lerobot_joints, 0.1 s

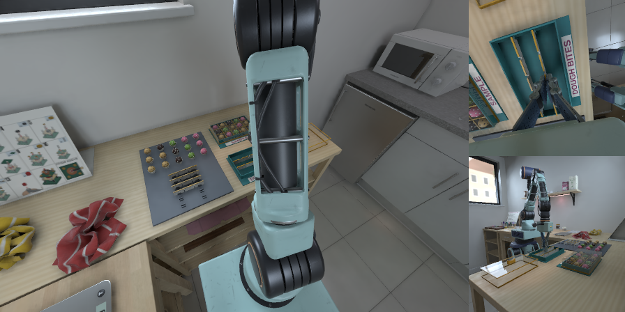R joints 5 27 -21 117 14 38 50, 423 -168 38, 0 -1 -100, -100 -10 1, 2. Torso joints 393. Base. Camera -7 107 626, 62 -23 -75, -35 -93 0
{"j1.pos": 5.4, "j2.pos": 27.3, "j3.pos": -20.6, "j4.pos": 117.0, "j5.pos": 13.8, "j6.pos": 37.9, "j7.pos": 49.7, "grip.pos": 1, "t1.pos": 392.8, "forward.pos": 0.0, "left.pos": 0.0, "turn_left.pos": 0.0}

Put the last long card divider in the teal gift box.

{"j1.pos": 5.6, "j2.pos": 27.9, "j3.pos": -20.3, "j4.pos": 117.0, "j5.pos": 14.1, "j6.pos": 37.3, "j7.pos": 49.4, "grip.pos": 0, "t1.pos": 392.8, "forward.pos": 0.0, "left.pos": 0.0, "turn_left.pos": 0.0}
